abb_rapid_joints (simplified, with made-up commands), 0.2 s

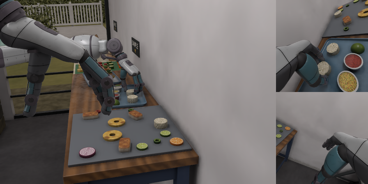R joints 115 73 -45 128 81 -98 49, 582 -329 312, 1 0 -100, 100 0 1, 119, tips 21 -14 152, 30 130 154, 6 130 155. L joints 104 76 -71 84 107 -61 -38, 748 553 37, -1 0 -100, -77 64 1, 50, tips 21 -22 153, 34 -93 155, 9 -93 154. Torso joints 368. Camera 679 -805 496, 7 94 -33, 100 -9 -3
T_ROB_R: MoveAbsJ [114.7,72.5,-45.0,127.7,81.2,-98.4,49.5], v10, fine, tool0;
T_ROB_R: g_MoveTo 119.0;
T_ROB_R: Set_thumb [21.3,-13.6,151.9];
T_ROB_R: Set_index [29.9,129.6,153.6];
T_ROB_R: Set_middle [5.8,130.3,154.5];
T_ROB_L: MoveAbsJ [103.8,75.5,-70.9,83.8,107.3,-61.0,-38.0], v10, fine, tool0;
T_ROB_L: g_MoveTo 50.4;
T_ROB_L: Set_thumb [21.2,-22.2,152.8];
T_ROB_L: Set_index [33.6,-93.0,154.6];
T_ROB_L: Set_middle [9.2,-92.9,154.5];
Set_torso [368.3];

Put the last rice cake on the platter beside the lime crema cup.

T_ROB_R: Set_thumb [21.2,-13.5,151.9];
T_ROB_R: Set_index [30.0,129.5,153.6];
T_ROB_L: MoveAbsJ [104.1,75.5,-70.6,83.9,107.2,-61.5,-37.7], v30, fine, tool0;
T_ROB_L: g_MoveTo 60.1;
T_ROB_L: Set_thumb [21.2,-16.2,152.8];
T_ROB_L: Set_index [33.6,-99.0,154.6];
T_ROB_L: Set_middle [9.2,-98.9,154.5];
